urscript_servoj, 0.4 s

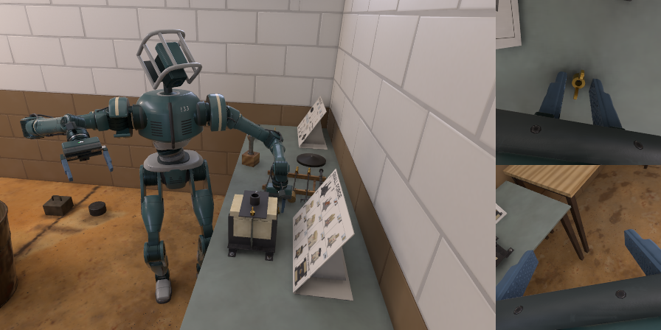R joints 78 83 -62 129 -109 52 32, 486 -273 349, 79 30 -54, 36 -93 0, 110. L joints 3 61 -11 103 -120 90 -11, 371 434 22, 0 1 -100, -46 -89 -1, 30. Torso joints 355. Base. Camera 1485 -29 826, -86 24 -44, 26 97 2
servoj([1.3606, 1.4419, -1.0797, 2.2454, -1.8950, 0.9129, 0.5651]) # right
rq_move(0) # right
servoj([0.0550, 1.0676, -0.1835, 1.7918, -2.0957, 1.5752, -0.1991]) # left
rq_move(185) # left
set_torso([0.355])
set_base([0.000, 0.000, 0.0000])

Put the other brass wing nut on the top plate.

servoj([0.0679, 1.0576, -0.2031, 1.7671, -2.0954, 1.5706, -0.2343]) # left
rq_move(255) # left
set_base([0.000, 0.000, -0.0001])
